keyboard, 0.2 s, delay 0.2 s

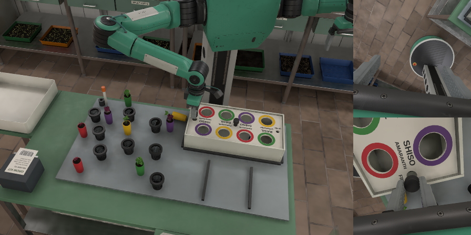R 82 983 957, -1 100 0, -29 0 -96, 26. L 665 772 1131, 0 100 0, -99 0 -17, 110. Base. Camera 1110, 1 73 69, 100 -1 0

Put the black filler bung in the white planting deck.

R> d1 f7 x25
